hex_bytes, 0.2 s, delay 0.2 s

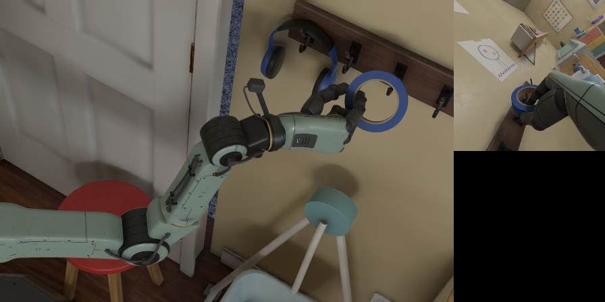R 307 983 843, 56 11 82, 83 -3 -56, 3, tips 21 40 149, 22 71 150, 8 54 76, -14 51 68. Camera 2243, 7 81 58, 100 -8 0

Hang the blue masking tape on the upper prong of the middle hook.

7E77EF90E7E2818819FFF800800800800800800800800800800800800
